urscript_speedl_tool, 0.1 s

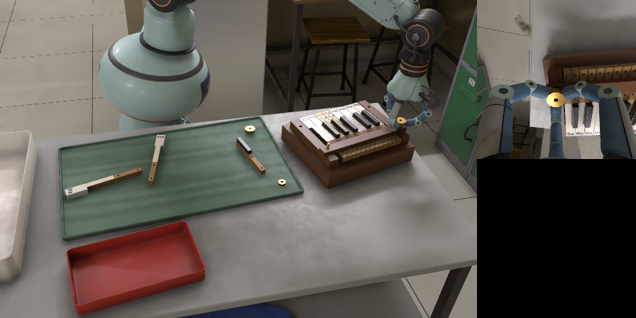R 408 729 1047, 0 100 0, -99 0 15, 22, tips 0 -20 132, 16 9 132, -16 9 132. Base. Camera 818, 1 63 78, 100 -1 0

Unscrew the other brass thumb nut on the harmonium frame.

speedl(in_tool([0.000, 0.000, 0.000, 0.00, 0.00, -2.09]), a=5)
rq_move(243)
set_thumb([0.000, 0.000, 0.000])
set_index([0.000, 0.000, 0.000])
set_middle([0.011, 0.005, -0.007])
set_base([0.000, 0.000, 0.00])
